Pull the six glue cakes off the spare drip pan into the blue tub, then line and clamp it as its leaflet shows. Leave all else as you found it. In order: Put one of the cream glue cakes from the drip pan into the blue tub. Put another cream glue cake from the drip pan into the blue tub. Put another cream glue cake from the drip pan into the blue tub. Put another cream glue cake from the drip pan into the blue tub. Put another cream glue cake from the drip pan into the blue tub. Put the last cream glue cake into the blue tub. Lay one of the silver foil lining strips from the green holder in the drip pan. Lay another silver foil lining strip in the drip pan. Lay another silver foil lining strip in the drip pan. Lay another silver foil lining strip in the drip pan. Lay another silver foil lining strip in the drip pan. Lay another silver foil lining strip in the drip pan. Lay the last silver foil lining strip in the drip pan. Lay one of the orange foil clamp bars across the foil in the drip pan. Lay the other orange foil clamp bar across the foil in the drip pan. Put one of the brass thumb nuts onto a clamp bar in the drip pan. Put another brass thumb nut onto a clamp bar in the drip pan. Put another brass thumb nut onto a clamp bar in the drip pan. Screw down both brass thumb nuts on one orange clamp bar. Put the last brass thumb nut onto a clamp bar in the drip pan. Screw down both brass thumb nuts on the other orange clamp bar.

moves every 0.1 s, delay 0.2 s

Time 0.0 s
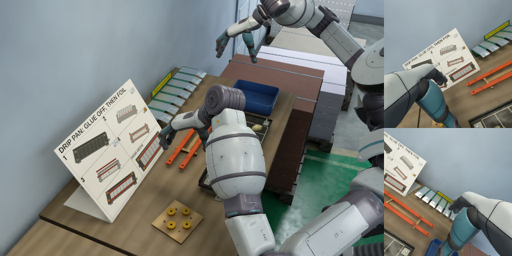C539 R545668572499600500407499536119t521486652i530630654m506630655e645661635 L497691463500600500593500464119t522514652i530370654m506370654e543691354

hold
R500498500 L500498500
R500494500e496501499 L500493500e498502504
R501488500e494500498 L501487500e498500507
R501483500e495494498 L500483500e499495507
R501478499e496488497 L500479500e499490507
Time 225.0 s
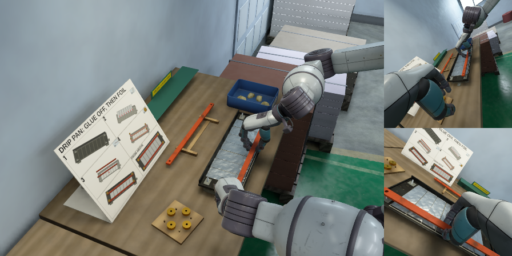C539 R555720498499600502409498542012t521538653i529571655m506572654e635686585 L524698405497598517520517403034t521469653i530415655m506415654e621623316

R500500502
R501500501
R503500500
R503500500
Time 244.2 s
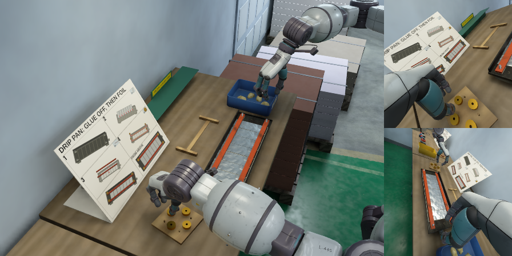C539 R579697550507600503411508456035t521531653i529585655m506586655e686650633 L480721430500600500566500425032t522468653i530416655m506416654e591674350

Le498490496
Le497481493
Le497478492
L501500500e497479493
Le497481494
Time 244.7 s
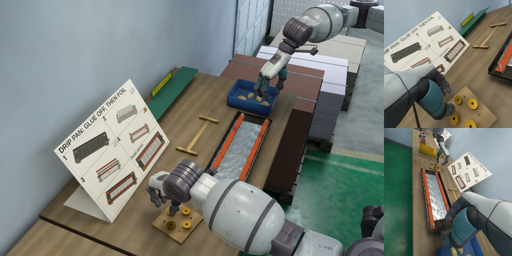C539 R579697550507600504411508456035t521531653i529585655m506586655e686650633 L480721430500600500566500425032t522468653i530416655m506416654e590670348

Le497481495
Le496481496
Le496482497
Le497483497
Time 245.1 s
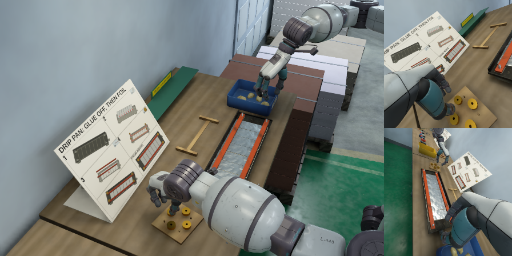C539 R579697550507600504411508456035t521531653i529585655m506586655e686650633 L480721430500600500566500425032t522468653i530416655m506416654e589662345

L500500500e497483498
Le497484499
Le497484499
Le497485499
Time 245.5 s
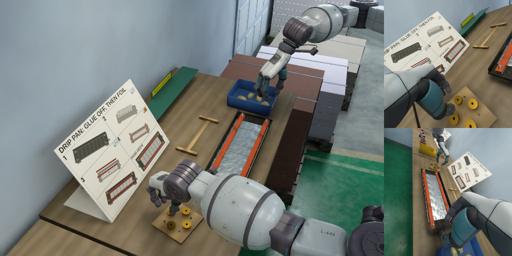C539 R579697550507600504411508456035t521531653i529585655m506586655e685650633 L480721430500600500566500425032t522468653i530416655m506416654e588654344

Le497485500
Le497485500
Le496484501
Le497487501
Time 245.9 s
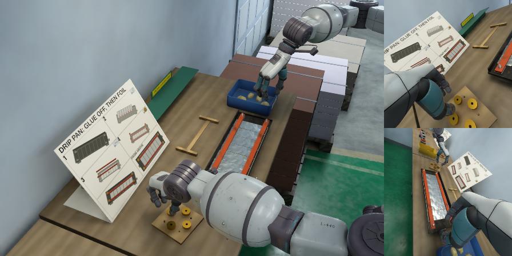C539 R579697550507600504411508456035t521531653i529585655m506586655e685650633 L480721430500600500566500425032t522468653i530416655m506416654e586648344

hold
hold
hold
L500500500
